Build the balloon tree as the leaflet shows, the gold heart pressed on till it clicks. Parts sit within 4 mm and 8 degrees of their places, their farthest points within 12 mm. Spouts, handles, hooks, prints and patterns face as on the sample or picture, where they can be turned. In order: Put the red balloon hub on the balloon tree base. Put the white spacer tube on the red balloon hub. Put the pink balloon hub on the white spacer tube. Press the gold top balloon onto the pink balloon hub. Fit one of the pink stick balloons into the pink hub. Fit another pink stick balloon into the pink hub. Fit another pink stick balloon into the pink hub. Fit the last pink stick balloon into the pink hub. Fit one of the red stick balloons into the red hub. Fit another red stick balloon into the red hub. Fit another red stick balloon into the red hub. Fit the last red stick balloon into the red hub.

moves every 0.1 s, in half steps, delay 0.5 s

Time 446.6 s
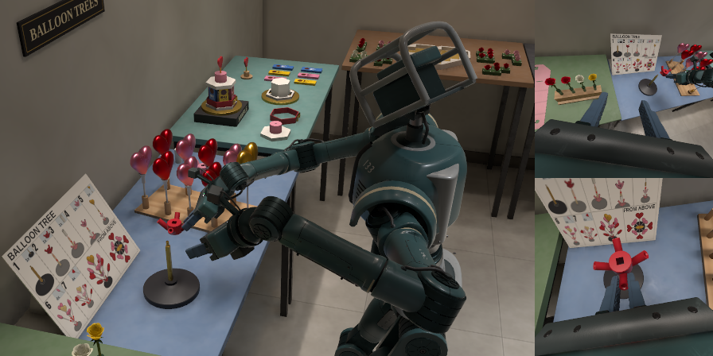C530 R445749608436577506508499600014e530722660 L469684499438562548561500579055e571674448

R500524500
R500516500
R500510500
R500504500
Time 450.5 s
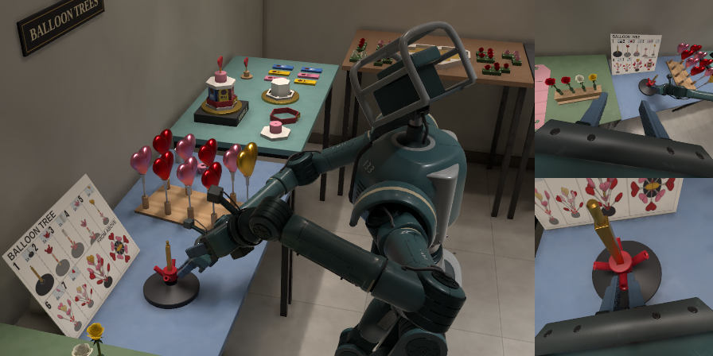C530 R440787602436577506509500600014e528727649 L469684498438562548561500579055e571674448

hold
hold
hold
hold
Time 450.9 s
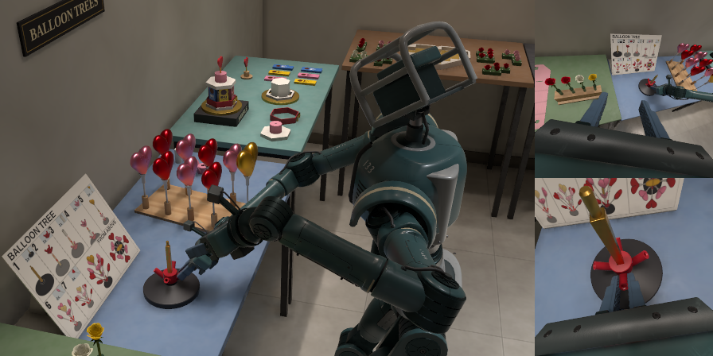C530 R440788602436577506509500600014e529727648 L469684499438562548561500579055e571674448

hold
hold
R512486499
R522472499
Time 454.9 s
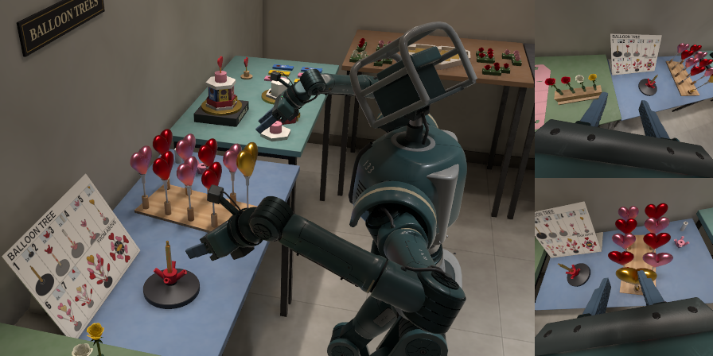C530 R496709680429570508512500599048e597691712 L469684499438562548561500579055e571674448

B503481512
B503478514
B504476516
B504473517
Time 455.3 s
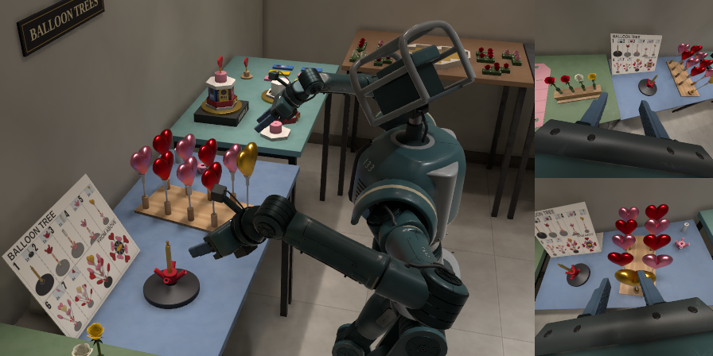C530 R494709682429570507510500599048e595691715 L471684500437562547560500580055e572674450

B505471518
B505469520
B505467521
B505465522
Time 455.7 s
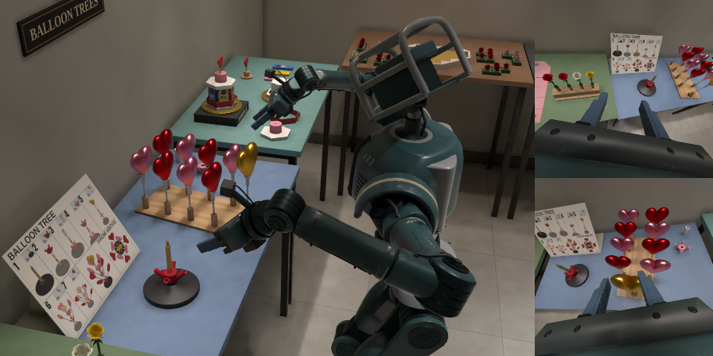C530 R491709687429570505507500600048e591691723 L475684504435562545557500582055e577674457

B506464523
B506463524
B506462524
B506460525
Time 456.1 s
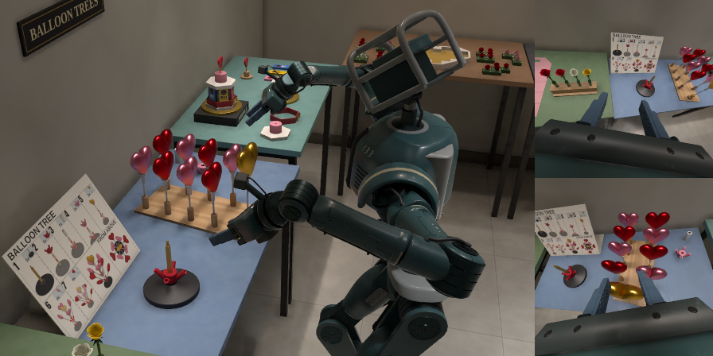C530 R486709694429570501501500600048e584691735 L480684510433562541552500585055e585674469

B507460525
B507459526
B507459526
B506460526
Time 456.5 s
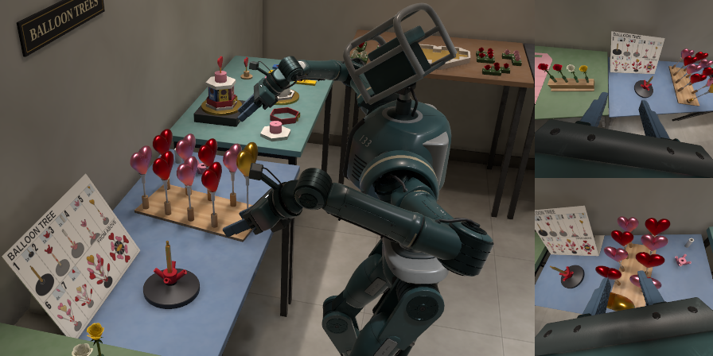C530 R480709701429570496495500600048e575691749 L485684517431562537547500588055e593674484

B506461526
B507461525
B507462524
B506462524
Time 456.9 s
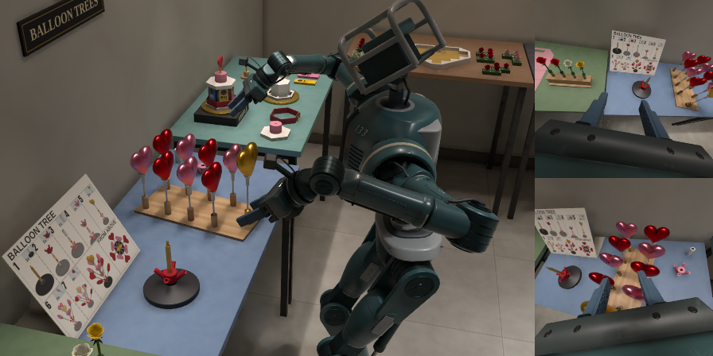C530 R471709710429570490487500599048e563691764 L491684527428562531539500592055e601674501

B505463523
B505465522
B506467522
B505469520
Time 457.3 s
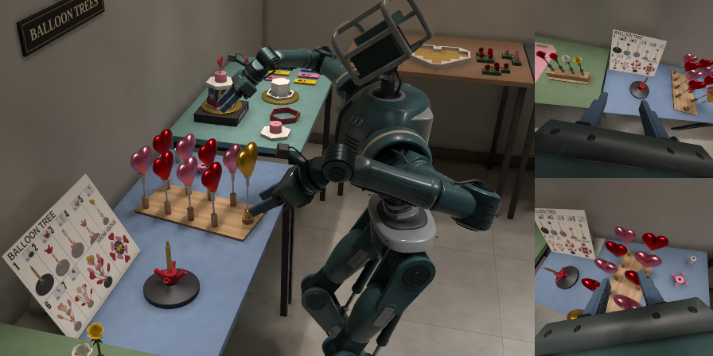C530 R464709716430570486480500598048e550691778 L496684535426561526533500594055e608674519

B505471518
B504473517
B504475516
B503477514
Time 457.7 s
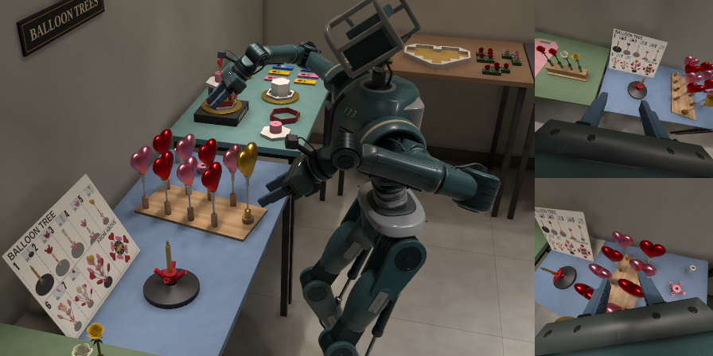C530 R455709724432570480473500596048e537691791 L501684546424561521526500597055e613674536

B503480512
B502484511
B502487509
B502489507
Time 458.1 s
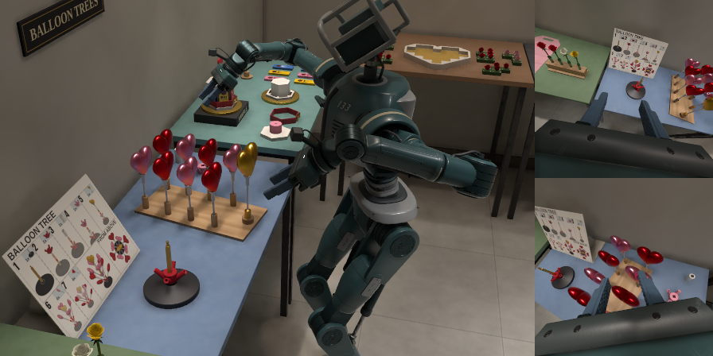C530 R448709728433570477467500595048e526691800 L503684553423562516521500598055e616674550

B501492505
B501495503
hold
hold
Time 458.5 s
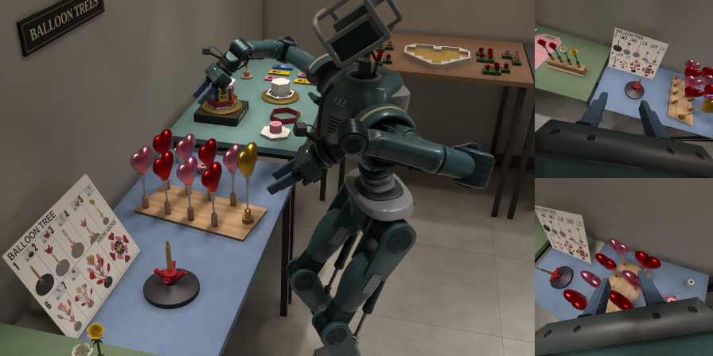C530 R443709731434570474464500593048e518691806 L505684558422562514517500599055e618674559

hold
hold
R499502502
R496512509
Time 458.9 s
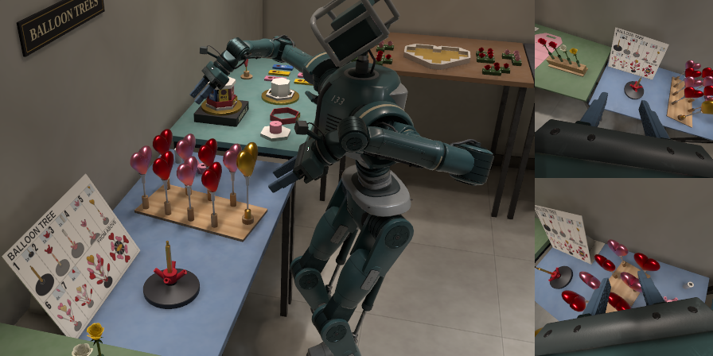C530 R441709732434570473463500593048e515691808 L505684560422562513516500599055e619674563

R493526521
R490544537499500502500
R485560548
R481572557499498502500
R481578564
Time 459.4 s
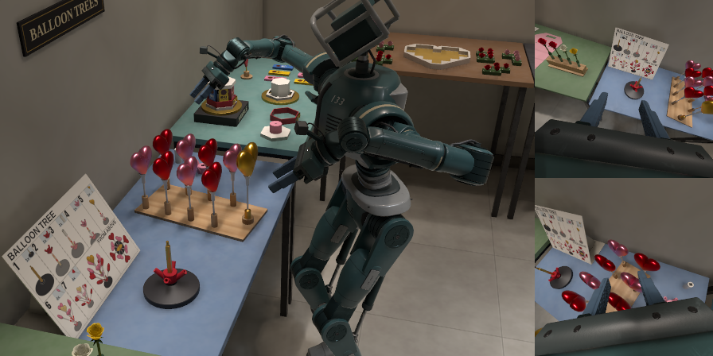C530 R441709732434570473463500593048e515691808 L505684560422562513516500599055e618674563

R479582567501500503500
R480582565500500504500
R481580564
R482580566499500502500
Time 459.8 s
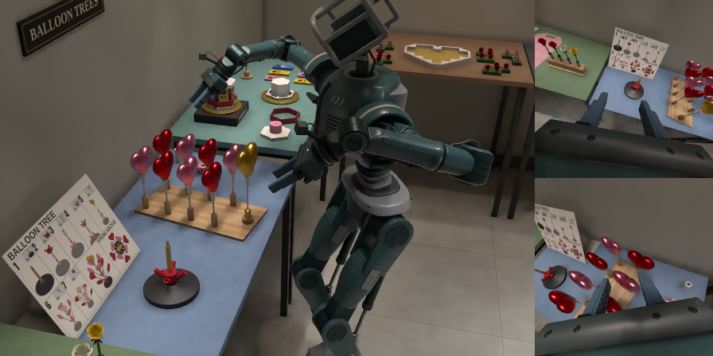C530 R439717739433570473463500593048e522691811 L505684560422562513516500599055e618674563

R482580566
R482578566499500502500
R482580566
R482578564499500502500
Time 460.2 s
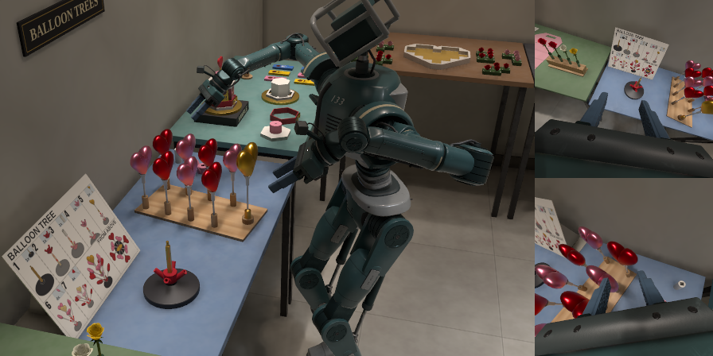C530 R434734752432568472462500593048e530690814 L505684560422562513516500599055e618674563

R485568559499500502500
R488556552499500502500
R489550545499500502500
R488544541
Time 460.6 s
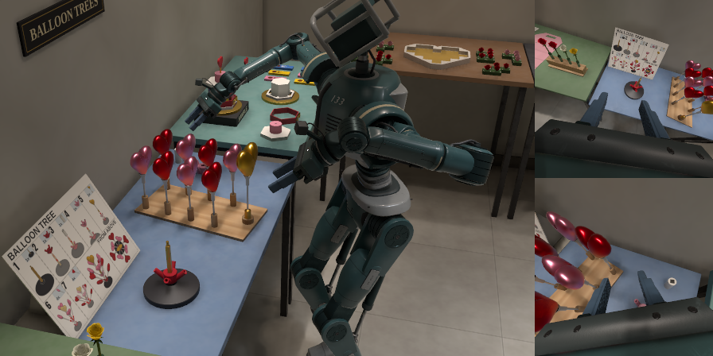C530 R430751766431567472462500593048e531690815 L505684560422562513516500599055e618674563

R490542537
R493538536499500502500
R492538538
R491546544499502502500
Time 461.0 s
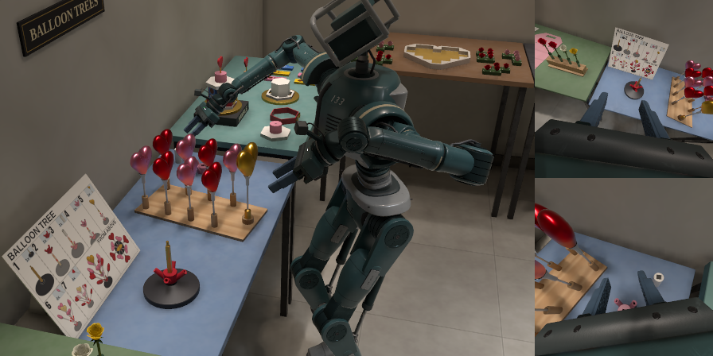C530 R427766779430566471462501593048e528693814 L505684560422562513516500599055e618674563

R490554548
R492544538499500502500
R493526525
R496512514
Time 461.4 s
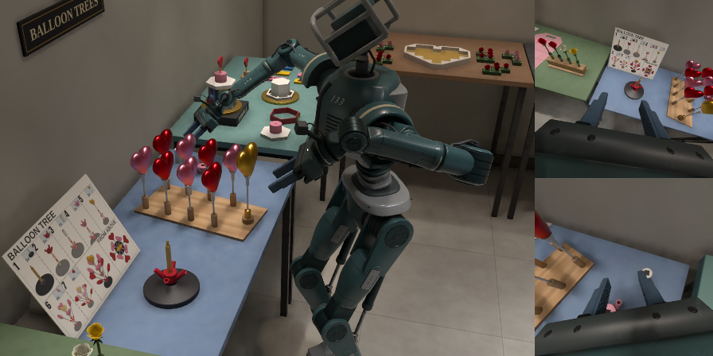C530 R425775787430565471463501593048e524697812 L505684560422562513516500599055e618674563

R498506505
hold
hold
hold
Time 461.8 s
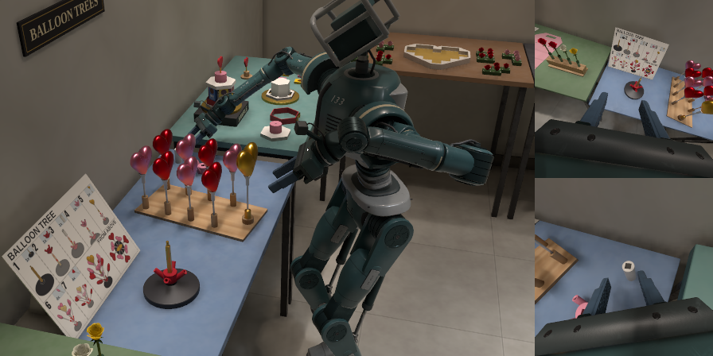C530 R423784796429565472463501593048e521704810 L505684560422562513516500599055e618674563

hold
hold
R492508499
R483516495
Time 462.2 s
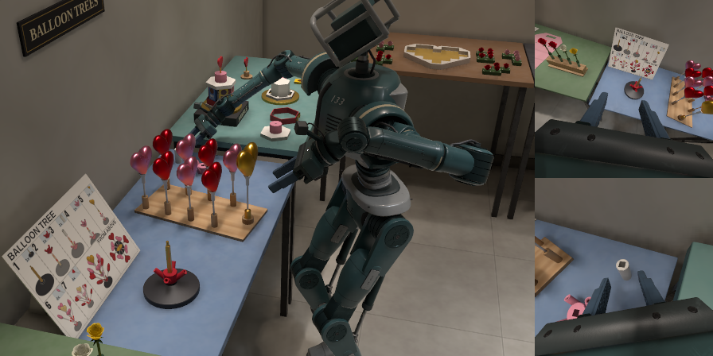C530 R422786798429564471463501593048e521706810 L505684560422562513516500599055e618674563

R474524489500498500500
R470526489
R471528487
R471528487
R476522489
R481516494
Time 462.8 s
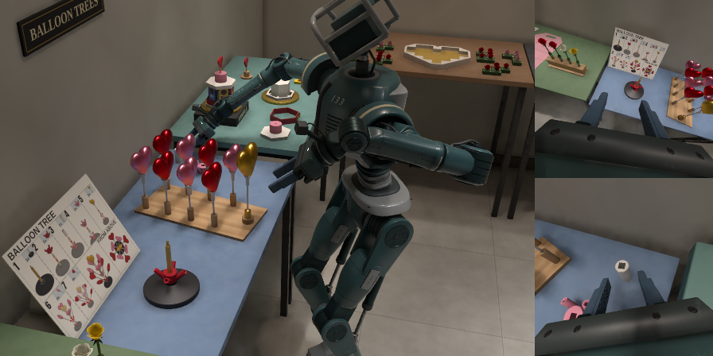C530 R420789797429564471463501593048e519708808 L505684560422562513516500599055e618674563

R490508498
hold
R500500500
R500500500500500500473
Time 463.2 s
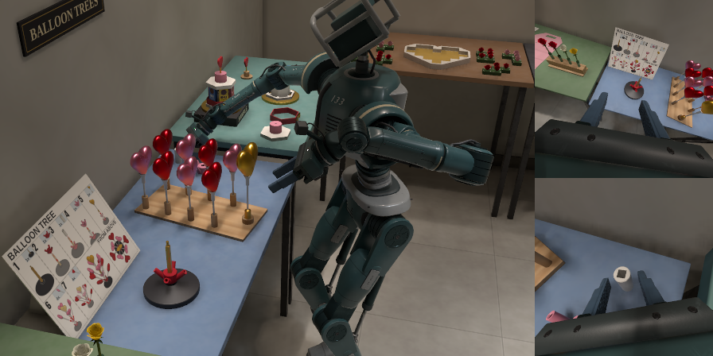C530 R414794795429564470462501593048e514715803 L505684560422562513516500599055e618674563

hold
hold
hold
hold
hold
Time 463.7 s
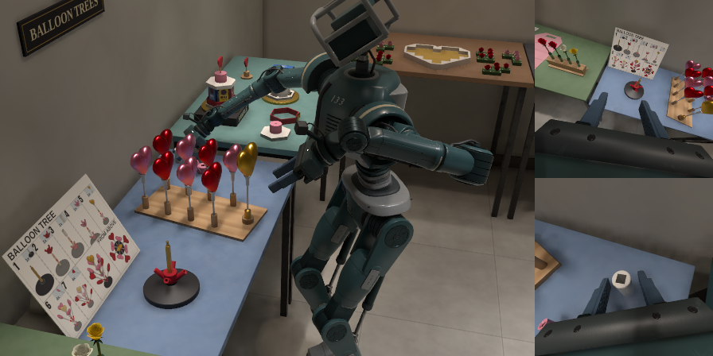C530 R411796794429564471462500593048e511717801 L505684560422562513516500599055e618674563

hold
R500500500500500500496
hold
hold
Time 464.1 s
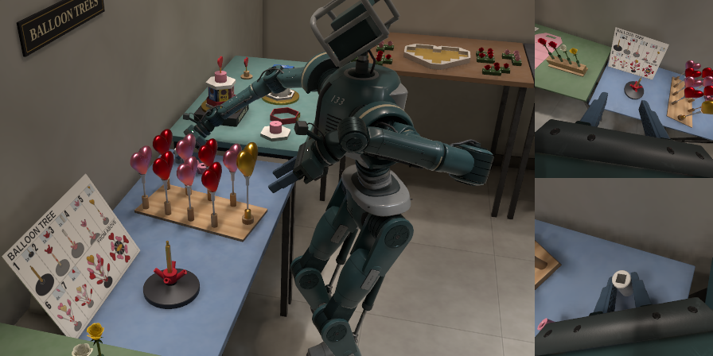C530 R411796794429564471462501593025e511717801 L505684560422562513516500599055e618674563

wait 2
R500484500
R500464500
R498442495
R496432485
R490418474
R486408463
R484402458500502500500
R485400456
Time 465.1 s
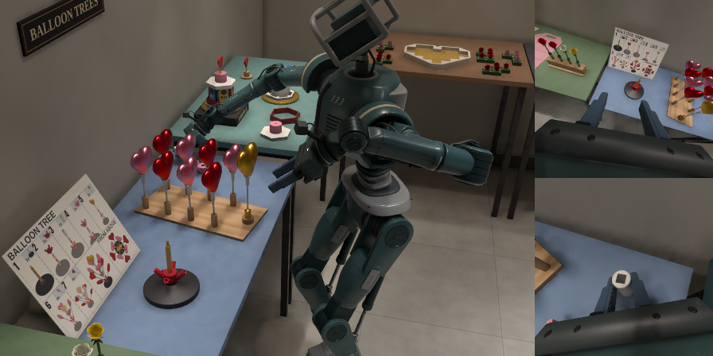C530 R411792794429564471462500593025e512715802 L505684560422562513516500599055e618674563

R485398456
R485400456
R484404451500502500500
R485408445
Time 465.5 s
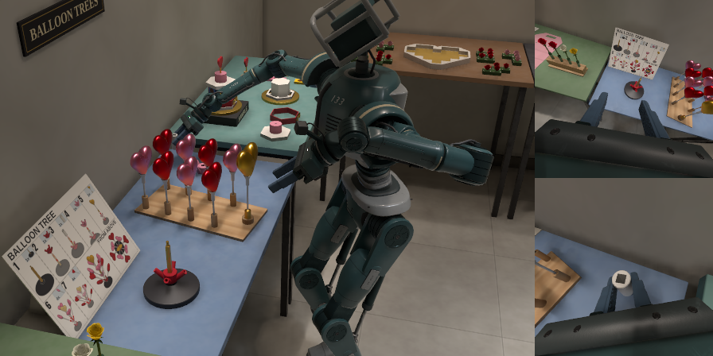C530 R410776789429564471462500593025e513703807 L505684560422562513516500599055e618674563

R487414435500504500500
R489420425
R491430417
R496442411499502502500
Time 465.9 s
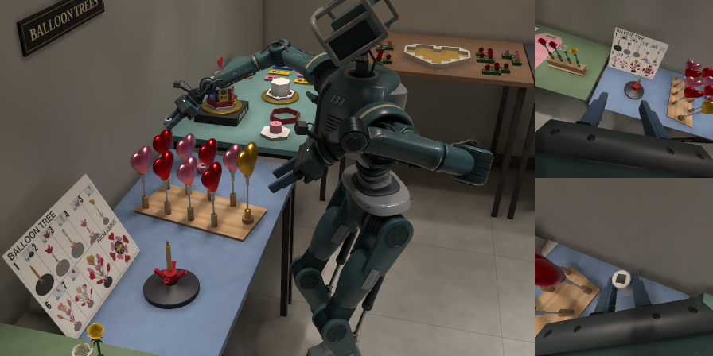C530 R407755780429564471463501593025e515694808 L505684560422562513516500599055e618674563

R499452403499504502500
R502464398
R501474393498502499500e451484463
R505484395498502499500e449482458
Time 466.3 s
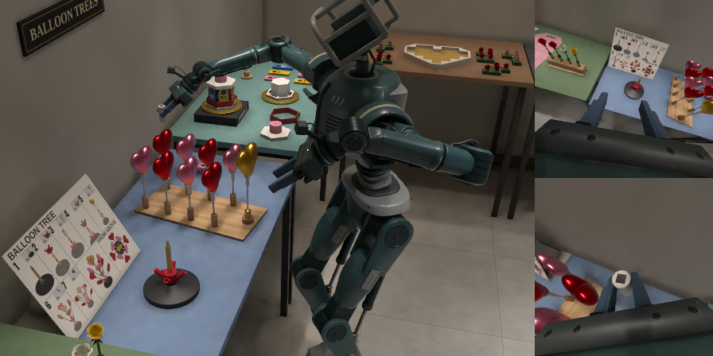C530 R404737766428564473465500594025e513691807 L505684560422562513516500599055e618674563

R508492394500502500500
R509498392500502500500
R509504390
R510506389500502500500
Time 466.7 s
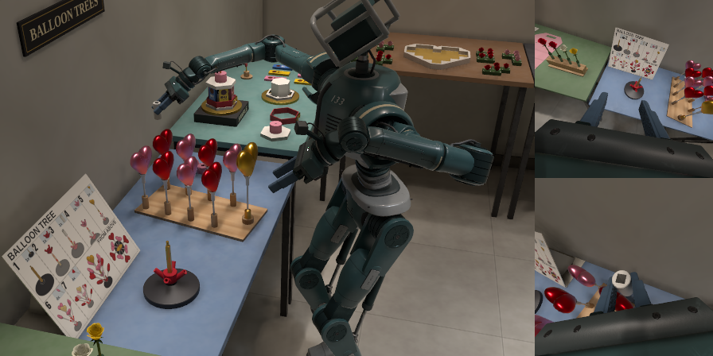C530 R404727749427564474466500594025e506688803 L505684560422562513516500599055e618674563

R510510393e449494432
R510512393500504500500e452494426
R512514394e456496421
R513518392
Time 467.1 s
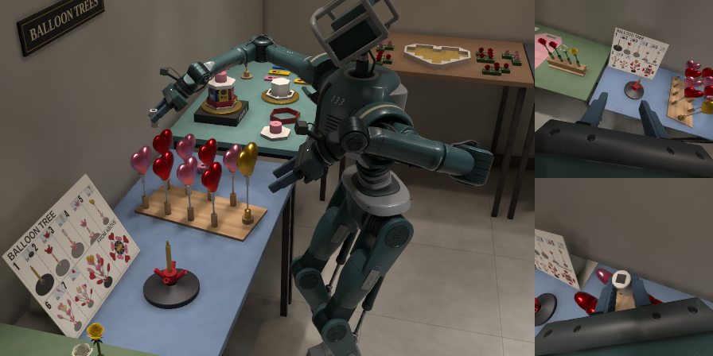C530 R405724726427564475468500595025e495686793 L505684560422562513516500599055e618675563

R512522394499502502500
R513526396
R513534401500502500500
R515540402e479518403
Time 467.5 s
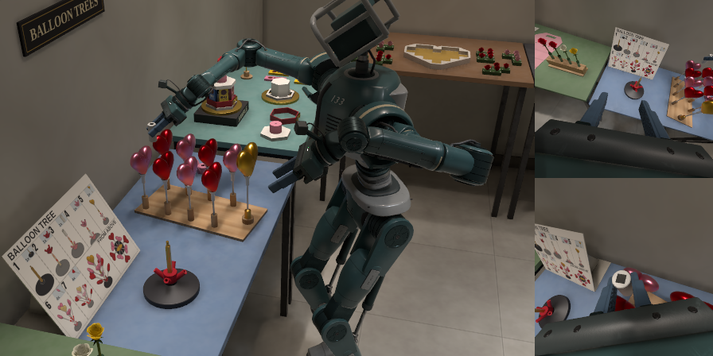C530 R407725703427564476469500595025e484685779 L505684560422562513516500599055e618674563

R517546403498502499500e487518407
R517546407
R517548413500502500500
R514542425
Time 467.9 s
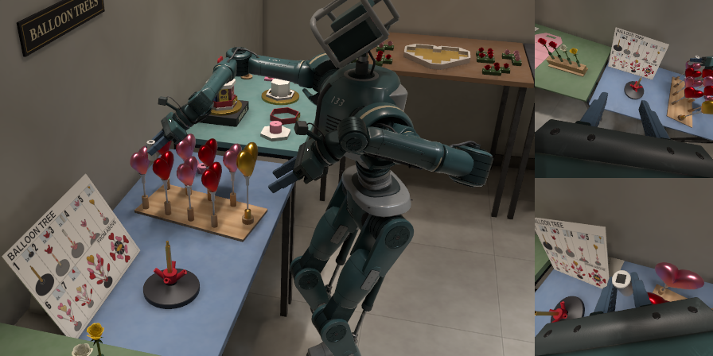C530 R410730678426564478471500596025e476687760 L505684560422562513516500599055e618675563

R509530445
R507520464
R504508482
hold
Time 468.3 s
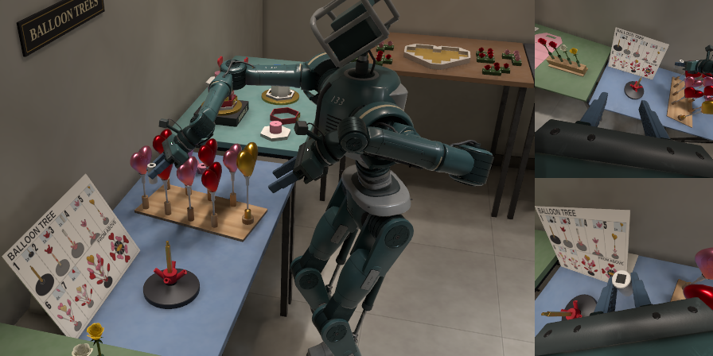C530 R413738660426564479473500596025e473692740 L505684560422562513516500599055e618675563

R500500500
hold
R499500502500502500500
R500500500 B499503500
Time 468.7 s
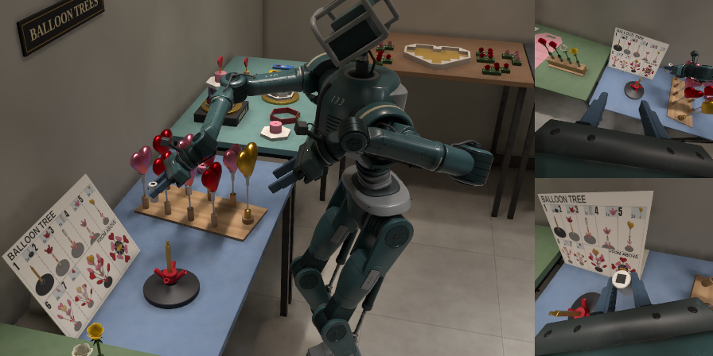C530 R415746646426564480473500596025e475697727 L505684559422562513516500599055e618675563

B498507501
B497512501
B495517501
B493523501
B492527502
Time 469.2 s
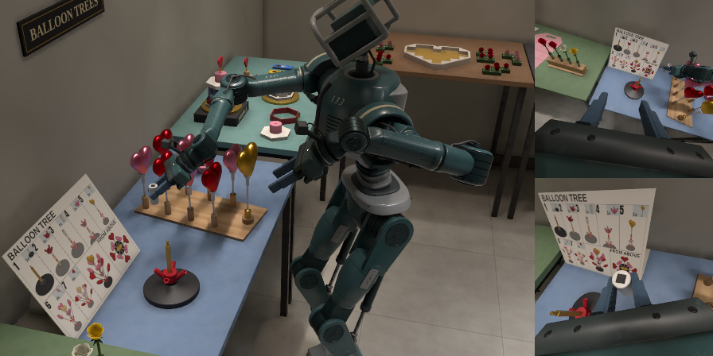C530 R416747644426564480474500597025e475697727 L505684560422562513516500599055e618675563

B492530503
B491532503
B490535503
B489537503
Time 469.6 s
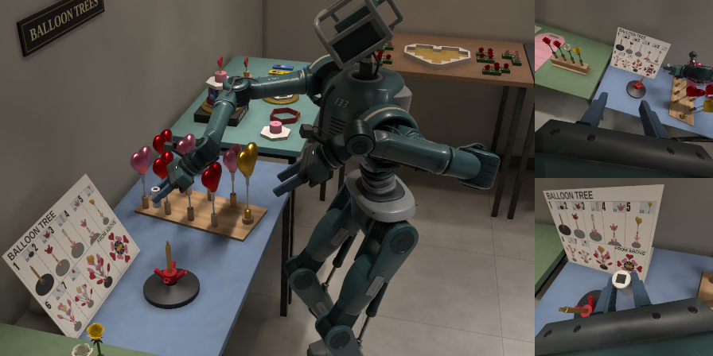C530 R419747639426564480474500597025e477697722 L508684554422562512516500599055e621675559

B489538503
B489537503
B489537503
B489536503
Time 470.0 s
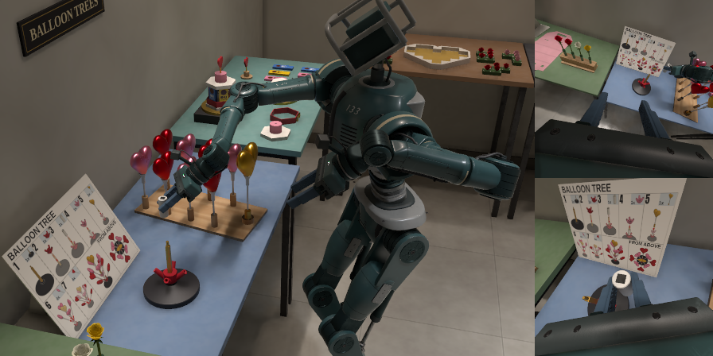C530 R426747626426564479473500596025e483697710 L516684542422562512515500599055e628675549

B490534503
B491531502
B492528502
B493525502
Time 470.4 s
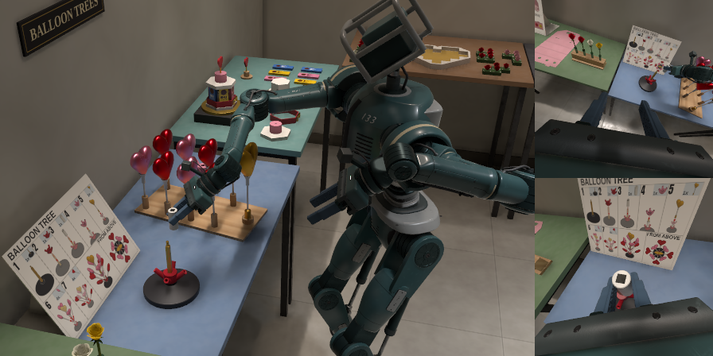C530 R434747612426564479472500596025e492697695 L525684529422562511514500599055e638675535

B494520502
B496515501
B497510501
hold
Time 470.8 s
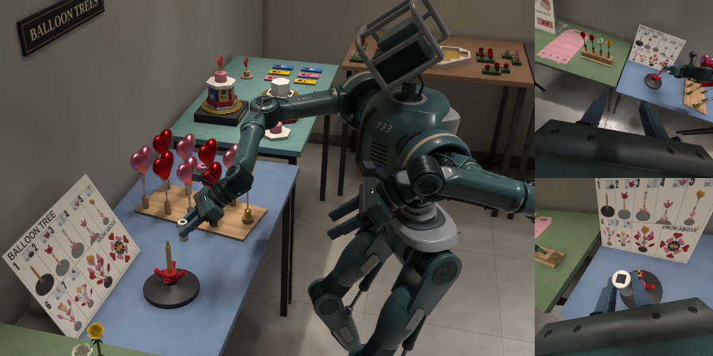C530 R444747596426564478472500596025e500697682 L535684514422562511513500599055e647675522

hold
hold
hold
hold
